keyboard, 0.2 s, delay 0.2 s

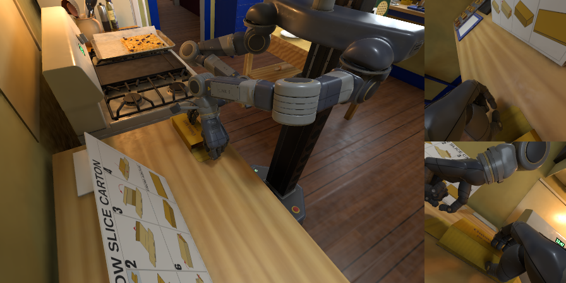R -48 560 686, -54 78 -31, -68 -62 -39, 32, tips 15 23 124, 21 71 125, 4 71 125, -12 71 122, -27 73 109. L 0 570 529, -7 99 12, -45 -14 88, 0, tips 18 -37 107, 19 -56 108, 6 -43 74, -10 -40 66, -22 -39 59. Base. Camera 1499, 1 69 72, 100 -2 0

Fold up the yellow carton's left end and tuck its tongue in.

R> x15
